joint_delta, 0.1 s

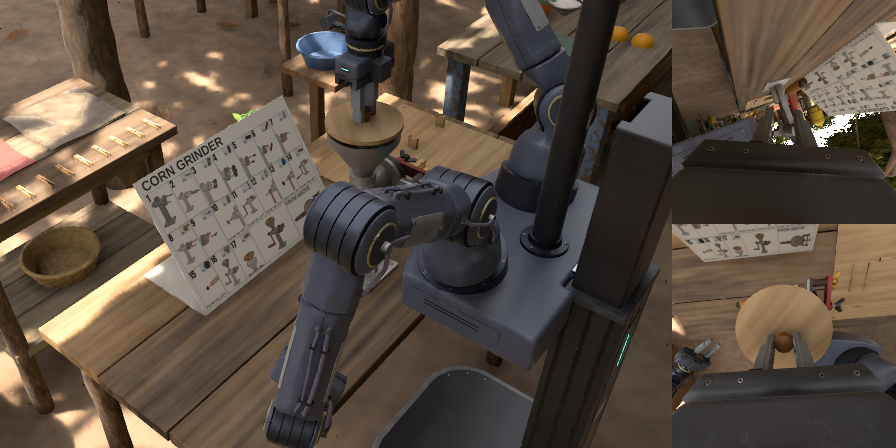R joints -26 44 55 83 141 -92 84, 303 125 1196, 0 0 -100, 1 -100 0, 25. L joints 95 42 7 99 26 82 -15, 165 429 927, 48 -78 -39, 85 31 43, 28. Torso joints 597. Base. Camera -359 1013 1856, 49 -59 -64, -78 -63 -1

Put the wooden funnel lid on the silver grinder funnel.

R504505497514495516505475 B500500500
